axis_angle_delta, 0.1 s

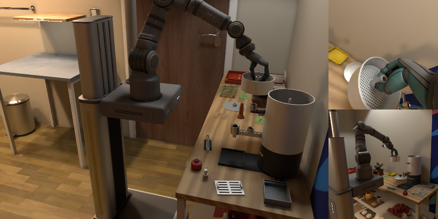R 518 89 284, 0 0 -100, 97 -24 0, 14, tips 13 26 104, 20 52 105, 5 53 105. Base. Camera 500 -1077 661, -28 86 -42, 95 31 -1

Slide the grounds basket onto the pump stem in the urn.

position: 2.9 -4.2 5.7; rotation: -0.83 -0.54 -0.15 0.1; gripper: 0.0; thumb: 0.1 1.5 -0.5; index: -0.1 -0.7 -0.2; middle: 0.0 -0.7 -0.3
base: 0.0 0.0 0.0
